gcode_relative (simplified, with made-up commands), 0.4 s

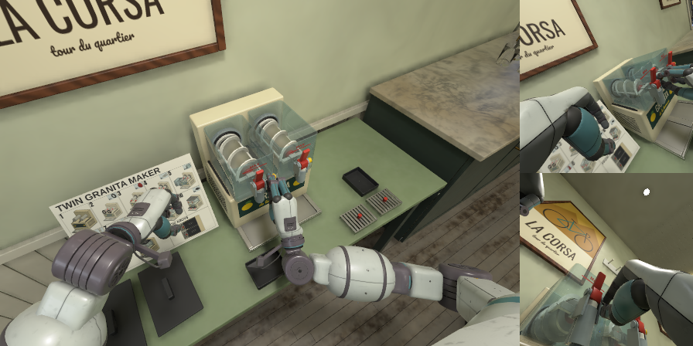R 665 -180 272, 97 -25 1, -3 -10 99, 0, tips 21 49 153, 24 72 155, 9 55 85. L 663 104 304, 21 -26 -94, -83 46 -31, 12, tips 21 -36 153, 23 -81 155, 9 -54 93. Base. Camera 255 81 869, 58 -31 -75, -50 -86 -2

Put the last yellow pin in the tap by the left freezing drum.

T1 G91 G1 X0.0 Y0.0 Z0.0 A-0.7 B-1.2 C13.5 S0.0
T2 G91 G1 X0.0 Y0.0 Z0.0 A0.0 B0.0 C0.0 S11.4
